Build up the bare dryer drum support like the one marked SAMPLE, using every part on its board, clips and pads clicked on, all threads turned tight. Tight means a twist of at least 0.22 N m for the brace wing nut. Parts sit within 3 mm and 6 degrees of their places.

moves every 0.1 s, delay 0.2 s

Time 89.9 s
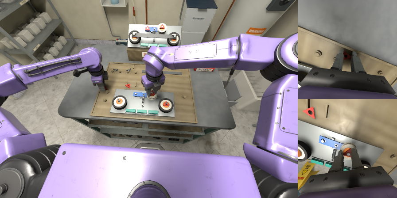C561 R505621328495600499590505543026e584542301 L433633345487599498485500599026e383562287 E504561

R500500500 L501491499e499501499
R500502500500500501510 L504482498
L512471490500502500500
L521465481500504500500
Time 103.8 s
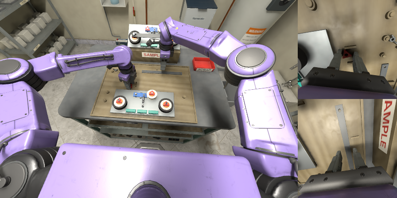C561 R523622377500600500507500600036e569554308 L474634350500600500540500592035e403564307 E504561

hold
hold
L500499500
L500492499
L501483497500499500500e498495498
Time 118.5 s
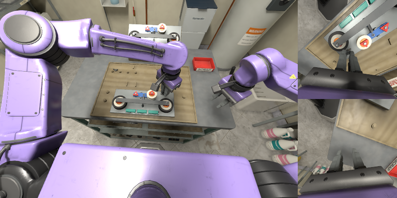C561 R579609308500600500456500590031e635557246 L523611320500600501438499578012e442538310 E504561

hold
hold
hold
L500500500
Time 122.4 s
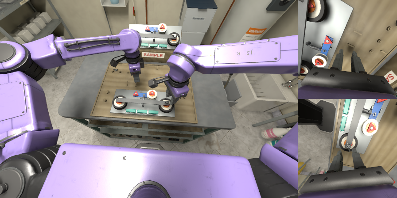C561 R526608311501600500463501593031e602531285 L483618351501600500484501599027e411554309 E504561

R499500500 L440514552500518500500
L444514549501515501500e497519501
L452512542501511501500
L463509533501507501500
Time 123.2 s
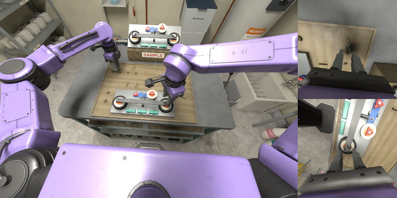C561 R524608312500600500464500593031e601531286 L449626379500600499517501599027e406566308 E504561

hold
hold
hold
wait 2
R501507500 L500506501
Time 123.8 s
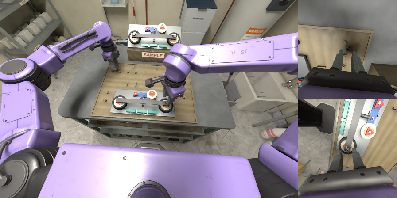C561 R524608312500600500464500593031e601531286 L448626381500600500518500598027e406566308 E504561

R501514501 L500513501
R501520501 L500519501
R500521501 L500520500
R500516500 L500516500
R500510500 L500511499
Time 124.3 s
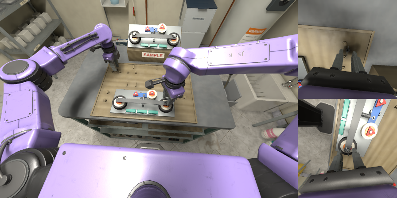C561 R524611312500600500464500593031e601532287 L448629381500600500518500598027e406567309 E504561

R500505500
R500502500501500500469 L500502499500500500473
hold
L500500500
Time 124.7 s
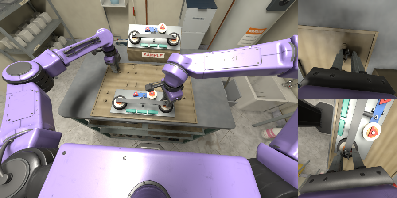C561 R524615312500600500464500593031e600534289 L448634381500600500518500598027e406569309 E504561

R500500500500500500500
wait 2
R500500500500504500500 L500498500
R500500500500524500500 L501491499
R500500500500548500500 L502481495e495493496
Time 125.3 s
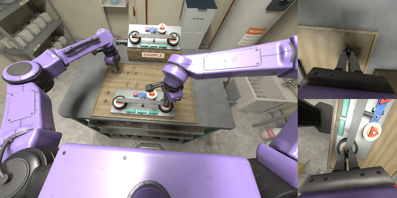C561 R524616312500600500464500593013e600534288 L448634381500600500518500598013e406569309 E504561

R500500500500566500500 L506474481e487490492
R500500500500575500500 L510470465500502500500e478486485
R500500500500578500500 L515471449500503500500e472485480
R500500500500580500500 L517475439499504500500e471484477
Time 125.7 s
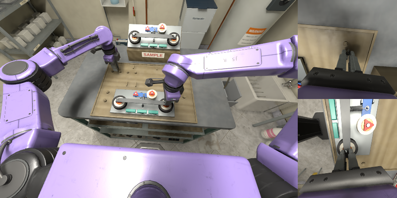C561 R524615312500600500502500600013e600534288 L449629379500600500518500598013e404567308 E504561

R500500500500580500500 L519478433499505500500e473487477
R500500500500576500500 L519480431498506500500e476489478
R500500500500556500500 L520480430498506500500
L520480431499506500500
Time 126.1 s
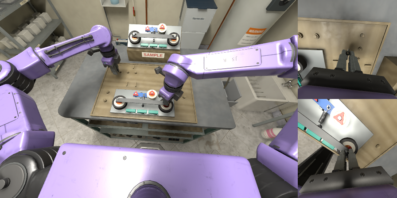C561 R524616312500600500577500564013e600534289 L454621362500600501521499598013e396562301 E504561

R500500501500514500500 L520480430499506501500
L520481431499506501500e490488486
L520485433498505500500e493490489
L518489438498504500500e494492491
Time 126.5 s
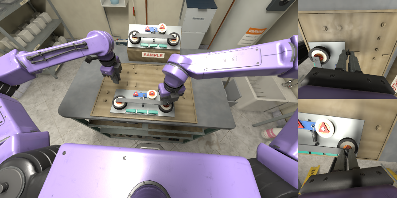C561 R524616312500600500598500521013e600534289 L460614341500600501527499596013e389558295 E504561

L515494448
L511497460499502500500
L507500475
hold
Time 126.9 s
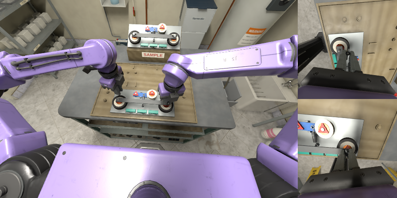C561 R524615312500600500598500519013e600534289 L466610321500600500532500595013e387555291 E504561

hold
hold
hold
hold
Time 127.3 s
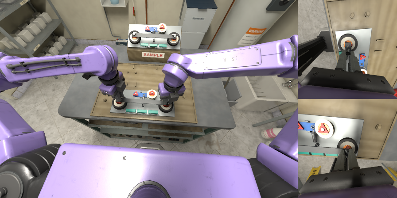C561 R524615312500600500598500519013e600534289 L468610315500600500533500594013e387554291 E504561

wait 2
R500497501500500500530 L496505501
R501495503500499500500 L493510503
R504494515500495500500 L492513503
R508495527500490500500 L495513501
R514497529500486500500 L497512500
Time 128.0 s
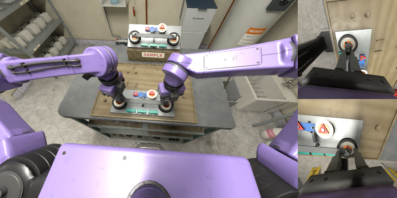C561 R524615312500600500598500519043e600534288 L467611315500600500533500594013e386555290 E504561

R520499522500484500500 L499511500
R525500505500484500500 L500508500
R527500489500484500500 L500504500500504500500
R522500475500484500500 L499503499500524500500
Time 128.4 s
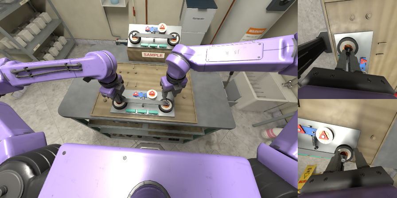C561 R528614320500600499595500532043e601534288 L466615315500600500533500594013e386557289 E504561

R514500468500484499500 L498503498500548500500e499512501
R500500470500483499500 L497503497500566500500
R487500479500483499500 L497503497500575500500
R474500494499483500500 L496503498500579500500e498516500
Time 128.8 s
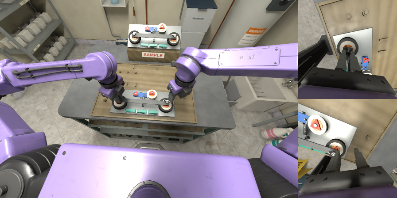C561 R535614315500600500588500548043e608535283 L465616315500600500551500586013e385558290 E504561

R467500508499484500500 L496503498500580500500e498518500
R467500523499484500500 L495503499500581500500e498517499
R472500533500484500500 L496503500500577500500e498515499
R486500535500484501500 L497503500499557500500e497513499
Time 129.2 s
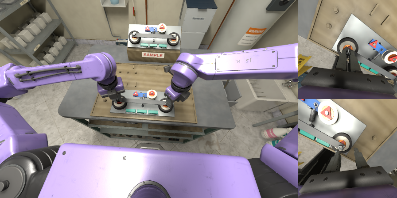C561 R529614311501600500578500563042e604534285 L464616315500600500598500521013e384563290 E504561

R501501529500484501500
R517501517500484501500
R528500505501484500500
R532500491501484500500
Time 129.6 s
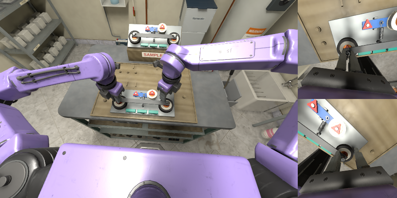C561 R523614320501600499566500576043e597534291 L464616315500600500589500455013e384566289 E504561

R528500480500484500500
R515500474500483500500
R500501475500483499500
R481501482500483499500
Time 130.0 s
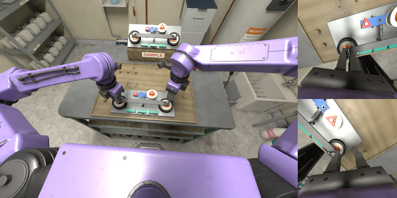C561 R532614320500600500551500586043e605535286 L463616315500600500588500452013e384567289 E504561

R470501489499485499500
R472501495499489500500
R481500498
hold
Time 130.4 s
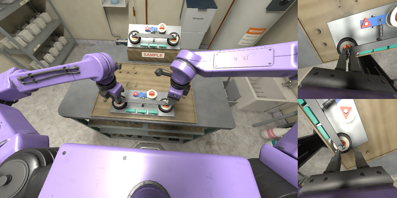C561 R529614314501600501535499594042e604534286 L463616315499600500588501452013e383567289 E504561

hold
hold
hold
R488500509500495500500 L499498500500501500530
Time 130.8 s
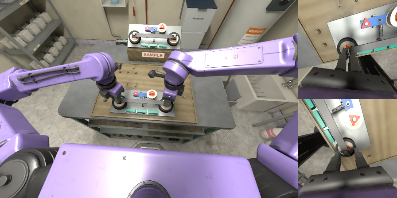C561 R524614313500600500530500595043e600534288 L463616315500600500588501452013e384567290 E504561

R478500516500490500500 L498494498500500500500
R478500524500486500500 L488492494500495500500
R488500526500484500500 L478493489500490500500
R505500523500484500500 L472496492500486500500
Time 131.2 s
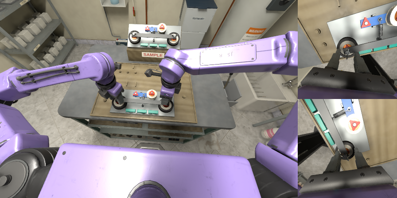C561 R521614316500600500524500597043e597534290 L463615314499600500587501452043e383566289 E504561

R521500517500484500500 L472498499499485500500
R532501507500484500500 L479499513499484500500
R536501497500484500500 L489500526500484500500
R527501486500483500500 L501500533500484500500
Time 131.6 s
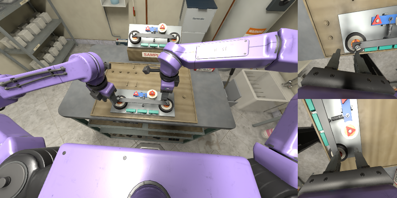C561 R522614323501600500507500600043e596535292 L455614313500600500593500464043e379566282 E504561

R513501479500483500500 L511500533500484501500
R493500476500483500500 L519500523500483500500
R477501476500484500500 L523501508500483500500
R464500482500484500500 L523500487501483500500e511496514
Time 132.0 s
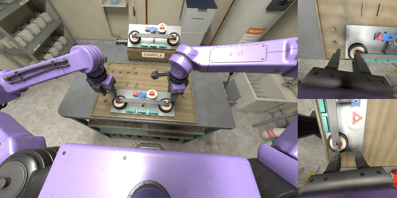C561 R530614319500600500489500599042e603535287 L455614322500600499598500481043e380565283 E504561

R459500489499484500500 L518499471501484500500e504498505
R462500503500484500500 L509500460501484500500e495499494
R474501514500484500500 L498500458500484499500e490499484
R493501522500484500500 L488500465500484500500e484498476
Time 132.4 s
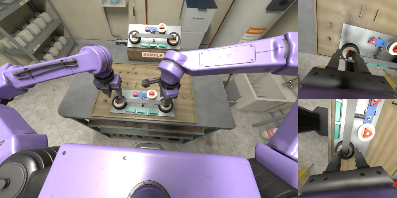C561 R519614314501600500471500596043e597534290 L461614318499600500600501500043e383564289 E504561

R510500526500484501500 L481500478499484500500e481502472
R524500523500484500500 L477501498499484500500
R531500516500484500500 L477501515499484500500
R530500502500483500500 L483501529499484500500
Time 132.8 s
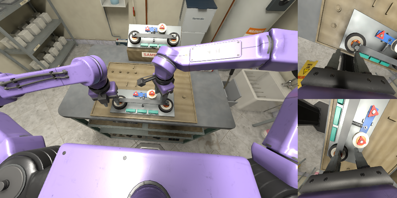C561 R517615320500600500455500589043e592534294 L458614309500600500598500517043e379564283 E504561

R522501488500483500500 L492500534500484501500
R507500475500483500500 L504500529500484501500
R493501468500485499500 L516500518500483500500
R482500469500489499500 L526500501501483500500
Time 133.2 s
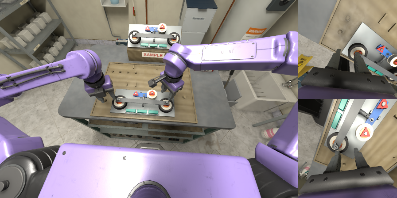C561 R525614321500600500440500580042e599535290 L453614316500600499594500534043e378564279 E504561

R479501475 L531500485501483500500
R491504486 L527500471501484500500
R507507496 L520500463500484500500e506494507
R515507500 L508500464500484500500
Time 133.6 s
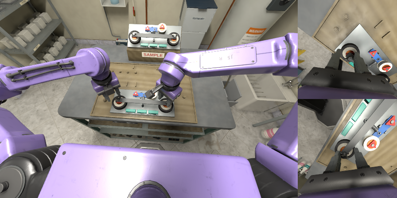C561 R521615312501600501431500572043e598534290 L460614317500600500586500551042e382562286 E504561

R512504500500500501460 L496500471500484500500
R505502500500500501460 L481500486500484500500
R500500500500504500478 L471501500499484500500
R500500500500525500500 L470501514499484500500
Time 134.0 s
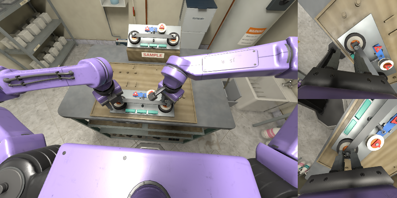C561 R523617312500600501430499572012e599535289 L463614306500600500576500565043e381560286 E504561

R500500500500549500500 L476501524499484500500
R500500500500568500500 L489500528500484500500
R500500500500577500500 L504500525500484500500
R500500500500580500500 L521500515501484501500
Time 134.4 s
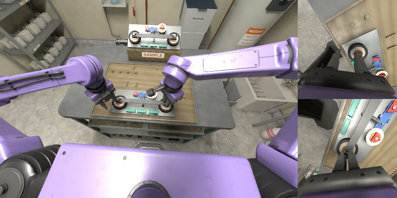C561 R524617312500600501455500589012e600535289 L455614311501600499563500577043e377562279 E504561

R500500500500578500500 L532500504501483501500
R500500500500558500500 L538500490501483500500e523488530
L536500479500483500500
L525500472500484499500
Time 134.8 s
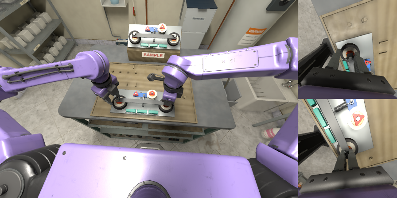C561 R524617312501600500536500593012e600535289 L461614315500600500548500588043e381560284 E504561

L510500472500484499500
L491501477500484499500
L476501485499484499500
L467500497499484500500
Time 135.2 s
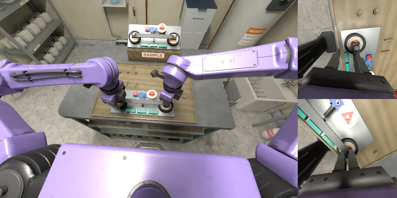C561 R524617312501600499553500585012e600536290 L468615307500600500532500595043e386556290 E504561

L466500509499484500500
L476500518500484501500
L491500523500484500500
L511500523500484501500e513495520
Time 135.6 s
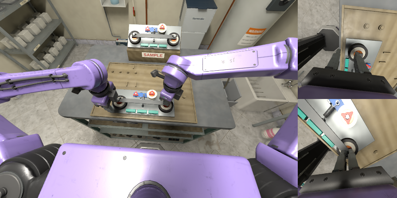C561 R524617312501600500553500585012e600536290 L459615307501600500515500599043e379559281 E504561

L525500521500484501500
L525500514
L517500508501493500500
hold
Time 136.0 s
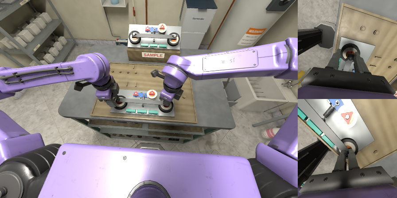C561 R524617312501600500553500585012e601536290 L461615313500600499497501600042e381558284 E504561

hold
L500500500500500499500
hold
hold
